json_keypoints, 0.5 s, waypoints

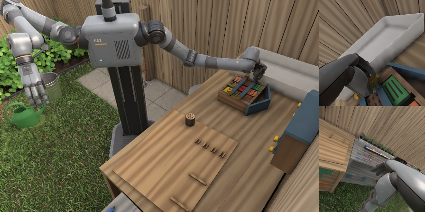R 450 -261 353, 0 1 -100, 94 34 1, 96, tips 17 -13 122, 29 106 123, 6 107 125, -18 107 121. L 98 817 98, 1 0 -100, 62 -78 1, 16, tips 18 -31 123, 25 -63 125, 6 -63 124, -13 -40 60. Base. Camera 1196 231 946, -73 -1 -68, 4 100 -5
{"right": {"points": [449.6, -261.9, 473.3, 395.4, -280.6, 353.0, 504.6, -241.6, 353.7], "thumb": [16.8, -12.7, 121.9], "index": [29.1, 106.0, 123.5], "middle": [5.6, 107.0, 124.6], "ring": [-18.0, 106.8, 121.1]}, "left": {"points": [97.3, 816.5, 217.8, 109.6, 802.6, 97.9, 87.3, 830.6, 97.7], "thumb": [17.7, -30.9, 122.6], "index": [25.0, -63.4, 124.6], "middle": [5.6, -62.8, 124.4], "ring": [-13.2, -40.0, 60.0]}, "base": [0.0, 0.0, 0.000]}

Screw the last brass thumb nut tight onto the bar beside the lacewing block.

{"right": {"points": [450.6, -262.0, 473.1, 396.3, -280.7, 352.8, 505.6, -241.7, 353.4]}, "left": {"points": [100.9, 814.8, 215.6, 99.0, 803.4, 95.7, 106.0, 823.2, 95.5], "thumb": [19.7, -52.2, 114.6], "index": [24.0, -49.4, 119.8], "middle": [5.6, -49.9, 118.8], "ring": [-13.2, -41.0, 57.8]}}
